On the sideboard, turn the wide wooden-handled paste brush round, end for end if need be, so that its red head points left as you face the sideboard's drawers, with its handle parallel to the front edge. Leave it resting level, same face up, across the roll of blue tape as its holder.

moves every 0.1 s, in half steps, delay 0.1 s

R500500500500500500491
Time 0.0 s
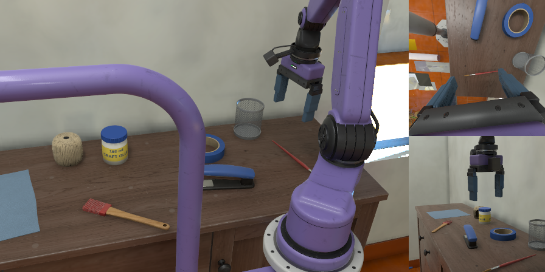C532 R561640503496600501446497584094e568540450

R492502496
R482504491501504502483
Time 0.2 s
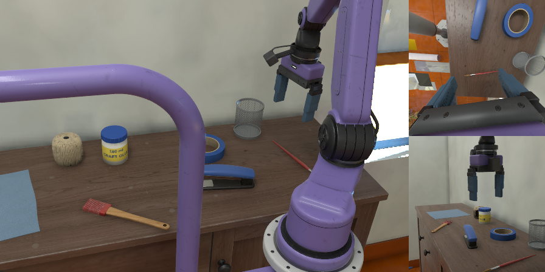C532 R561640503496600501446497584094e568540450

R461510478499508503500
R438516462501512504492
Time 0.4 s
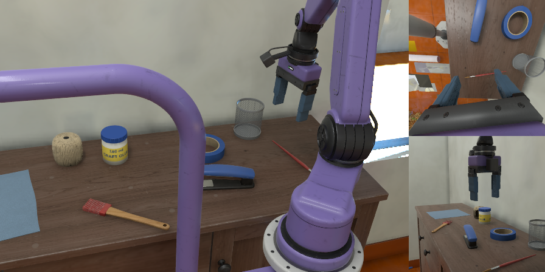C532 R559640501496600501448497585077e567540450

R418520452501516504500
R404524444502518506491
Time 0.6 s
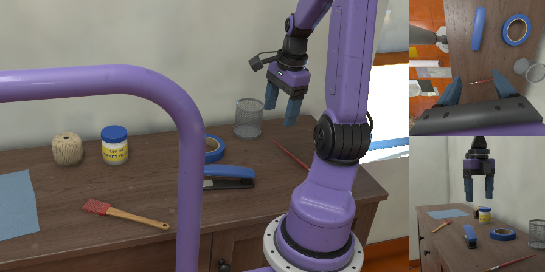C532 R551642497494600502452496588069e564540448

R396528440500520507500
R396528440498522508492
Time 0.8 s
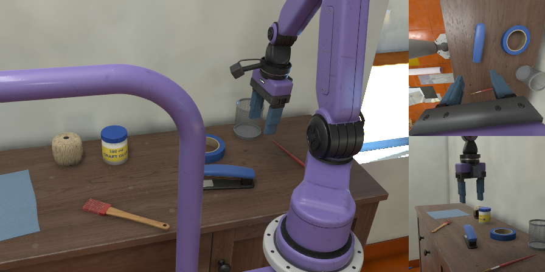C532 R539645490492600503459494591060e559539446

R396528440500524510500
R396530440500524510491
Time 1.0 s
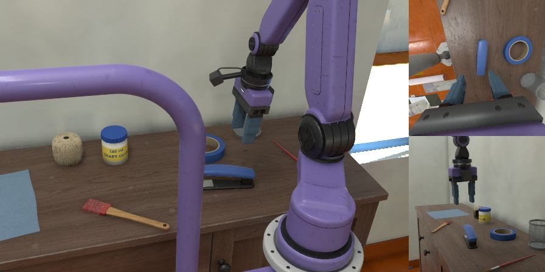C532 R528649484489599503467493594052e554538445

R396530440500524510500
R396532443498526511500e440512507
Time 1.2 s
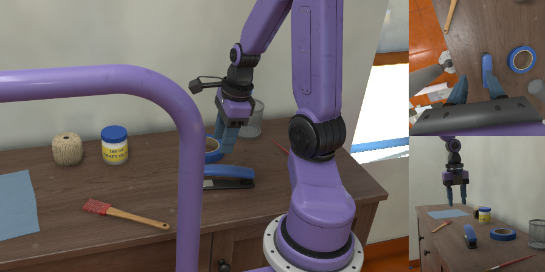C532 R516652477486599505476492597043e547539444

R397534445498530511500e441518509
R396536443496532512500e432524503
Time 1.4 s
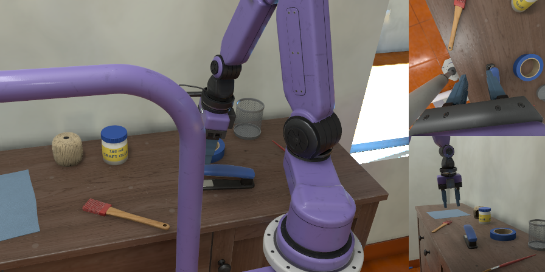C532 R505656471483598506487492599043e540540445

R395536446496534515500
R397538449495536518500
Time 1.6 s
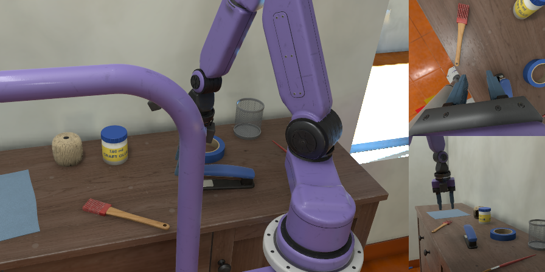C532 R494660464479598507500493600043e532542445

R407538457494536516500
R423536465494534516500
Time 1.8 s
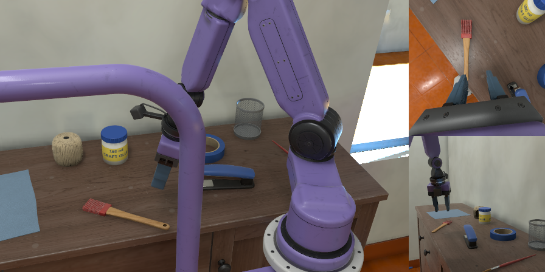C532 R483665459474596508514495599043e523546444

R443528476495526513500
R464520486496514508500
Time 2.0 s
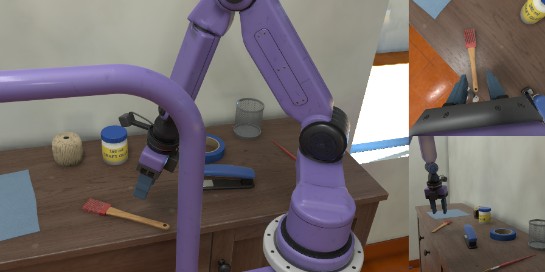C532 R475669455471595510527498596043e518551442

R481510494498506504500
hold
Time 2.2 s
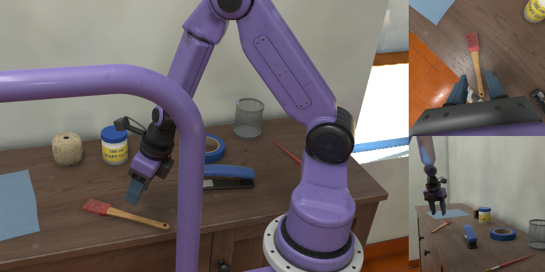C532 R472671454469595510531500595043e516554441

hold
hold
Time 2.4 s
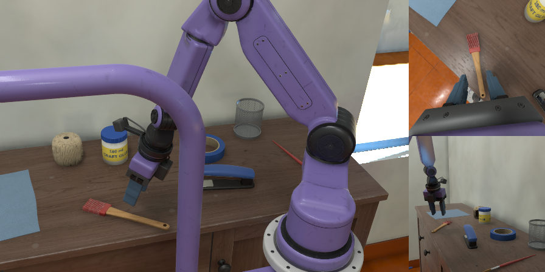C532 R472671454469594510531500595043e516555441

hold
R494514502
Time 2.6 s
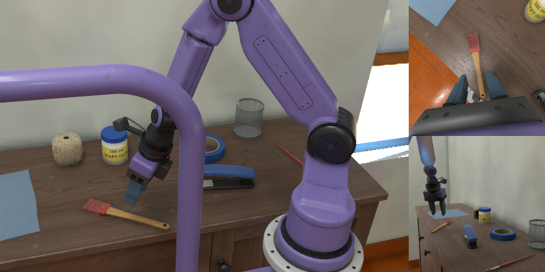C532 R472670454469594510531500595043e516555441

R486532505
R481548508
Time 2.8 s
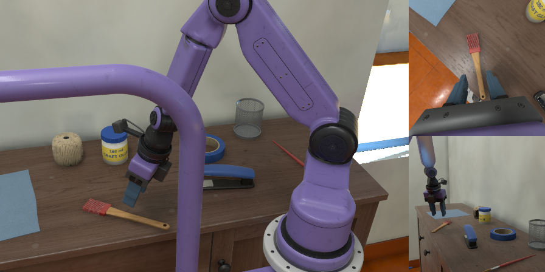C532 R471673454469594510531500595043e516556441

R477558509
R478554507
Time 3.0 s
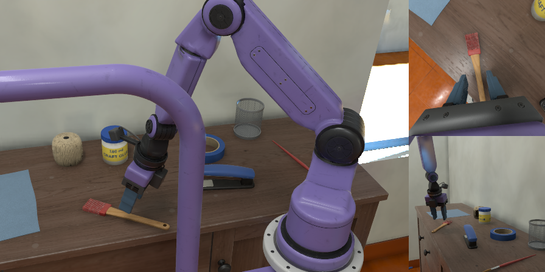C532 R469679455469595510531500595043e514562442

R486544505
R494530502
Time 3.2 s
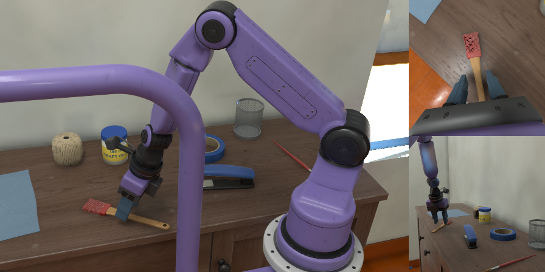C532 R466685456469595510531500595043e511568442

R498518501
R498506501
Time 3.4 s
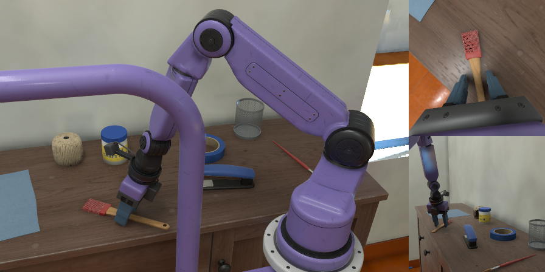C532 R466688456469595510531500595043e510572443

hold
R500500500
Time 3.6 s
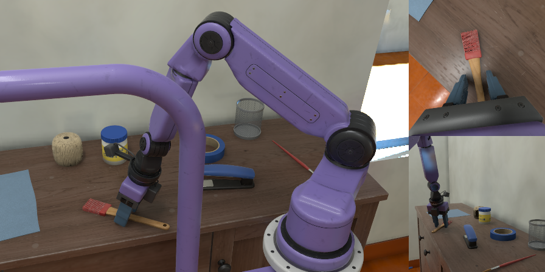C532 R466688456469594510531500595043e511573443

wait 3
R500500500500500500460
R500500500500500500460
R500500500500500500460
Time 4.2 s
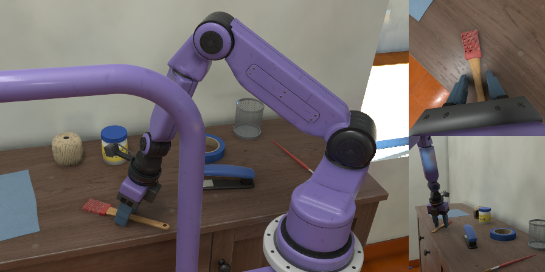C532 R466688456469594510531500595043e511573443

hold
R500500500500500500465
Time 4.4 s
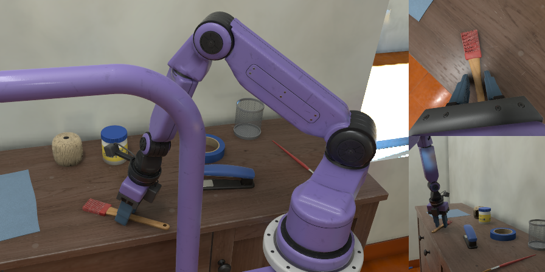C532 R466688456469594510531500595021e511573443

hold
R500494500
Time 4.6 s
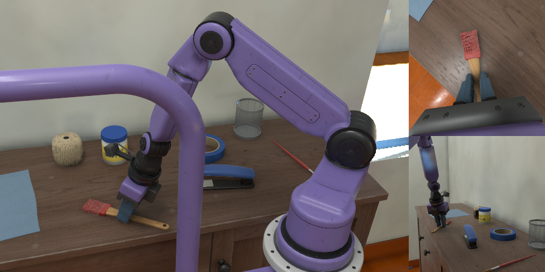C532 R466688456469594510531500595018e511573443

R500484500
R506468508
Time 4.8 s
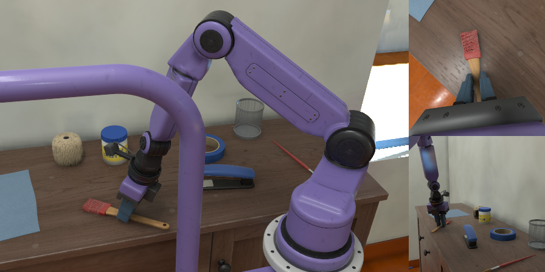C532 R466687456469594510531500595018e511572443

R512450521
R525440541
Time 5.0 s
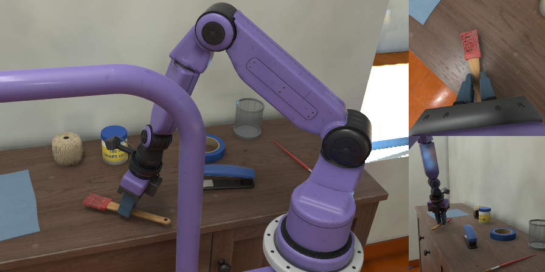C532 R467683458469594510531500595018e511569443

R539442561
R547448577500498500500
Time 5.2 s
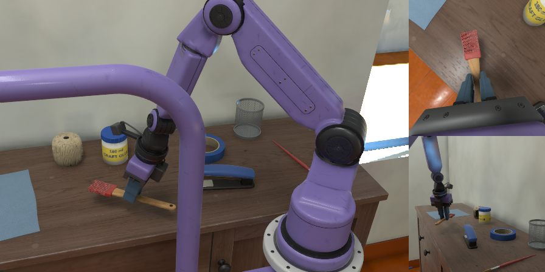C532 R470676463468594510531500595018e514563446

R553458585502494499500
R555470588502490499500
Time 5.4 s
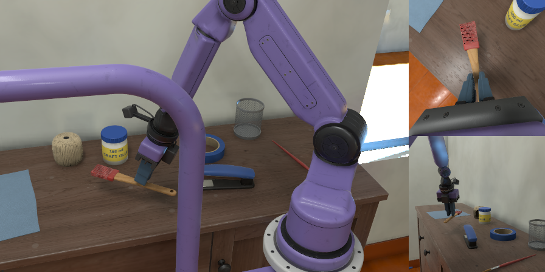C532 R476670472468594510530500595000e520558450

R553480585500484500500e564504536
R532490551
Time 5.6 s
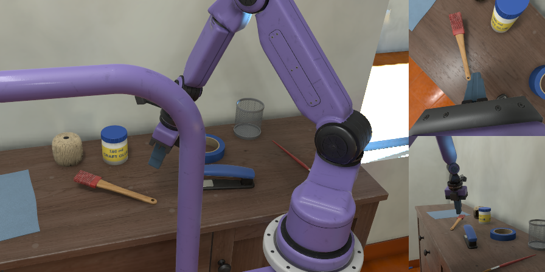C532 R482667482468594508525500597000e527556455

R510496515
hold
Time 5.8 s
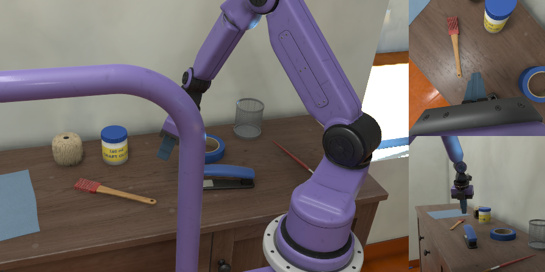C532 R485666486468594507522500598000e532557457

hold
R493506493500500500540
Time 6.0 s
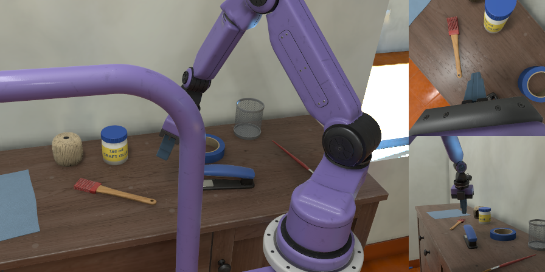C532 R485666486468594507522500598000e532557457

R482512484500500500540
R466520475500502500540
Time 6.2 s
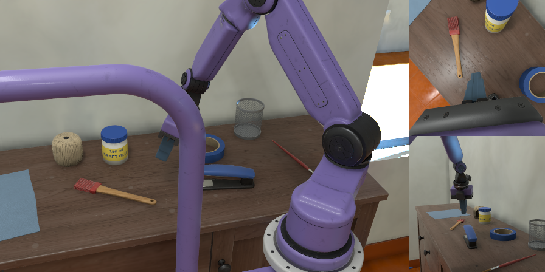C532 R483667485468594507522500598000e532557457

R454528468500504500540
R447532468500504500519
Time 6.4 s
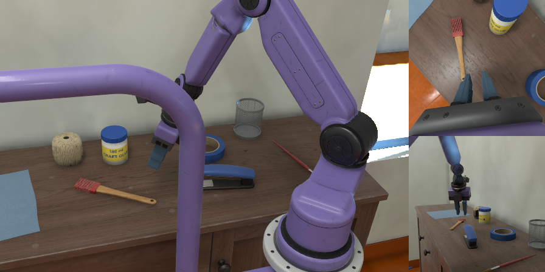C532 R479670482468594507523500597038e528558457

R445532472500504500500
R442534479500504500500
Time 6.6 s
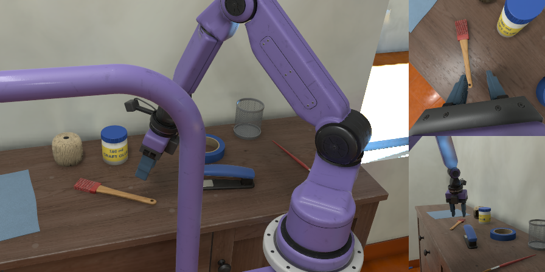C532 R473673478468594508524500597043e522561456

R442538486500506500500
R448538492
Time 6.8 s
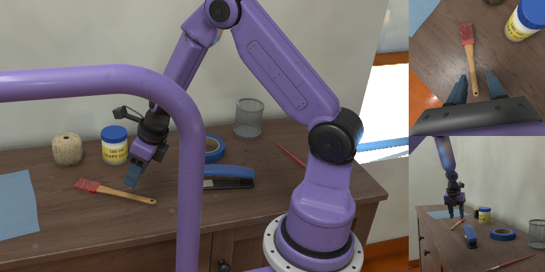C532 R467677476469595508526500597043e515564455

R454536497
R466534504
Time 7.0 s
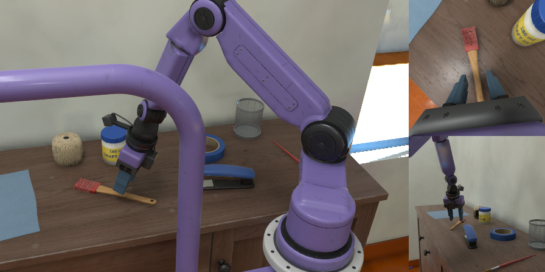C532 R461682475469595509527500596043e509567456

R478530503
R487520502
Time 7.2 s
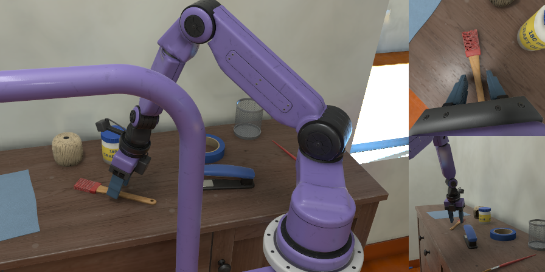C532 R458686476469595509527500596043e505571456

R494512502
R498506501
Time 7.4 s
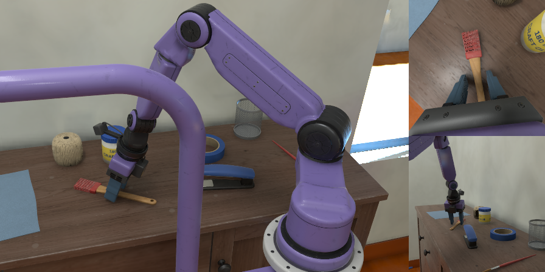C532 R456688476469595509527500596043e503574457

hold
hold
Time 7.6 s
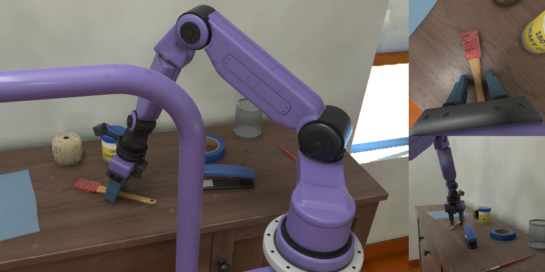C532 R456688476469595509527500596043e503575457

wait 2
R500500500500500500460
R500500500500500500460
R500500500500500500460
hold
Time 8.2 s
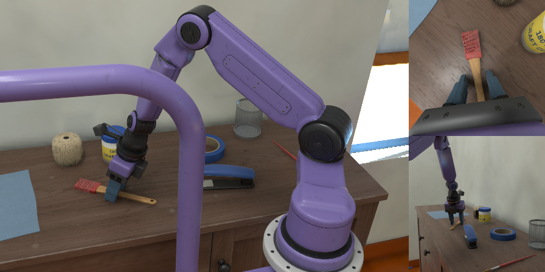C532 R456688476469595509527500596043e503575457

R500500500500500500461
hold
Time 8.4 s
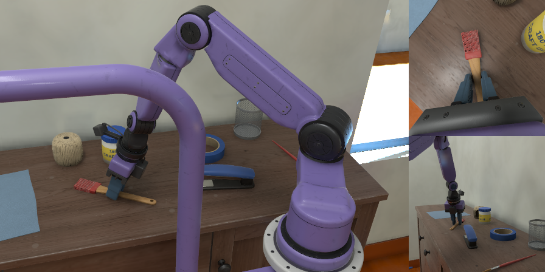C532 R456688476468594509527500596018e503575457

R500494500
R501484502
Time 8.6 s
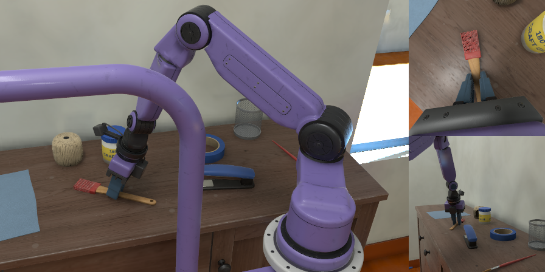C532 R456688476468594509527500596018e503575457

R506464505
R512442511500496500500
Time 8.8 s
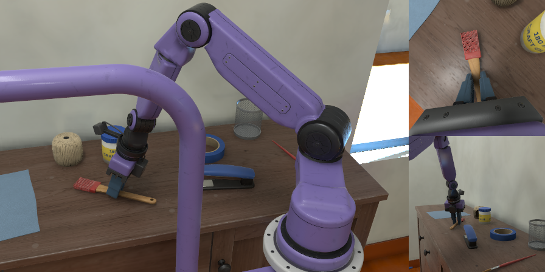C532 R457686476469595509527500596018e503573457

R527428525500490500500
R545424544500484500500
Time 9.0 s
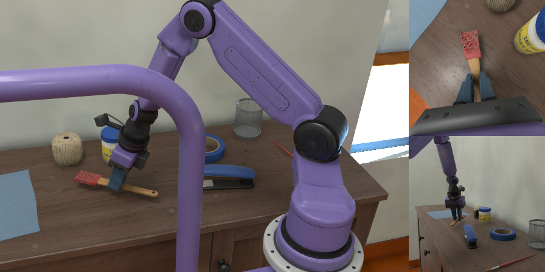C532 R458680477468594508526500597018e505567457

R562430559500480500500e586462519
R575446570500476500500
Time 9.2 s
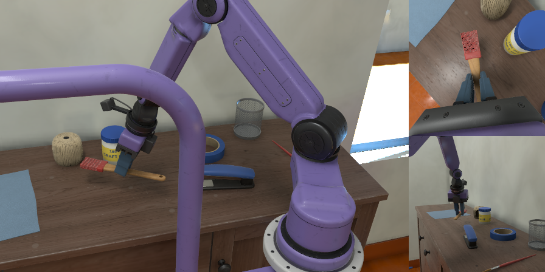C532 R463672482468594507520500598018e512561458

R581462576500474500500
R582474577500474500500
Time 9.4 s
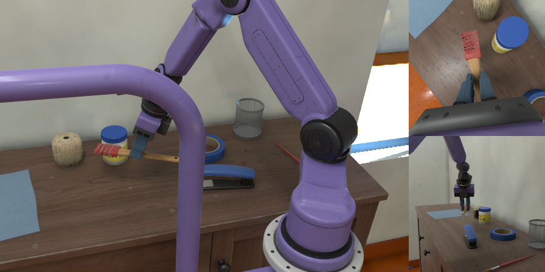C532 R471665490467594504511500599018e522558461

R585484578500476500500
R586492580500476500500
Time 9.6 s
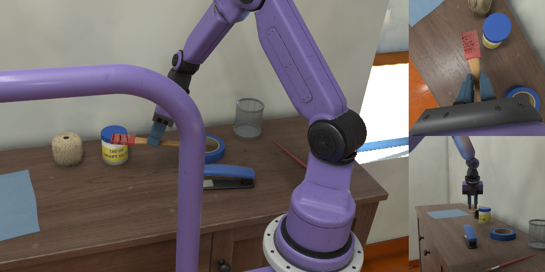C532 R480662498467594500501500600018e530558465

R584498581500474500500
R586506580500474500500
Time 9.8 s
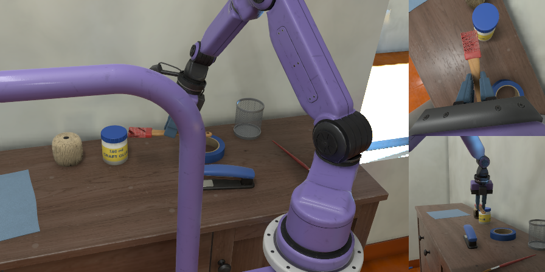C532 R490661507467594497492500600018e536560470

R578512572502476499500
R566516561502480499500
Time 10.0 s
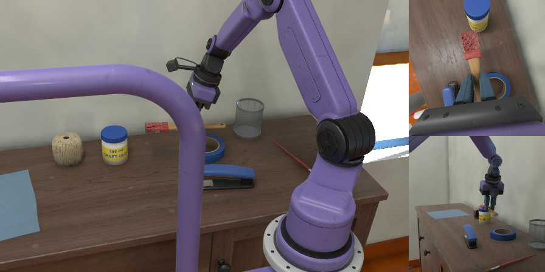C532 R499662516468594493482501598018e542563475

R550516545500484500500
R531512527500490500500e520526518
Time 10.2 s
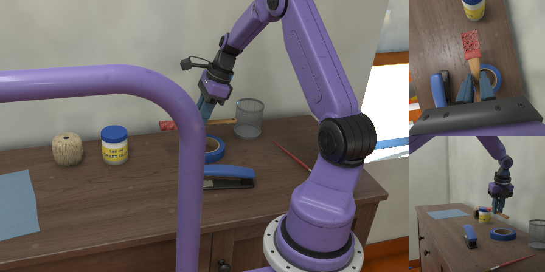C532 R507663523469595491474500596018e546567480

R515508514
R505504507
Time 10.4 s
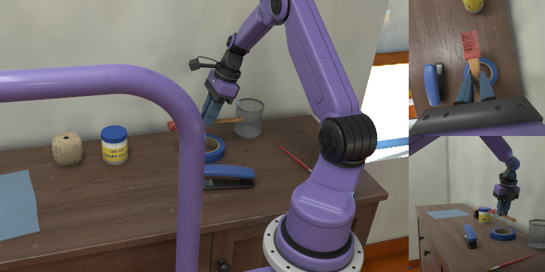C532 R511665526469594489469501595018e548570482

hold
hold
